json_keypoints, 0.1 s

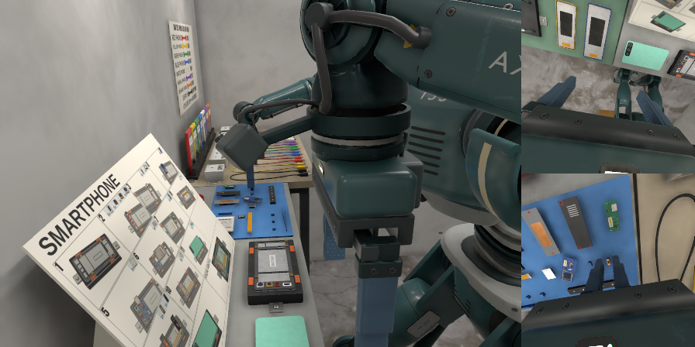R 406 -433 851, 0 -1 -100, 1 -100 1, 17. L 301 315 1051, 0 0 -100, 0 -100 0, 110. Base. Camera 368 562 1248, 1 -94 -35, -100 1 -5
{"right": {"points": [406.0, -431.2, 970.6, 405.6, -414.2, 850.4, 405.8, -451.2, 850.8]}, "left": {"points": [300.6, 315.2, 1171.0, 300.5, 250.2, 1051.0, 300.5, 380.2, 1051.0]}, "base": [0.0, 0.0, 0.000]}

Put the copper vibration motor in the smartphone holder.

{"right": {"points": [405.9, -431.2, 965.6, 405.5, -414.2, 845.4, 405.8, -451.2, 845.8]}}
